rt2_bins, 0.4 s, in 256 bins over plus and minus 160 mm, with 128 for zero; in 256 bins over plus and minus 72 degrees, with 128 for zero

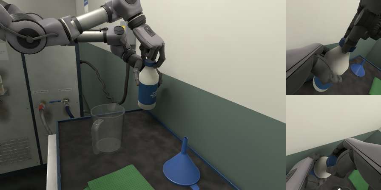R 693 -117 1265, 10 30 -95, 65 -75 -17, 32, tips 16 20 124, 22 66 125, 5 67 125, -12 43 56, -28 40 51. L 696 -92 1181, -15 -66 -74, -97 25 -2, 71, tips 14 -9 125, 25 -96 127, 5 -93 126, -15 -94 123, -37 -92 108. Camera 373 -718 1371, 41 85 -33, 91 -42 4

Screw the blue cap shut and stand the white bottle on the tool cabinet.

0 125 125 126 130 135 85 211 128 128 128 128 128 128 128 128 128 128 128 128 128 128 128 129 124 126 125 123 128 102 128 128 128 128 128 128 128 128 128 127 128 128 128 128 128
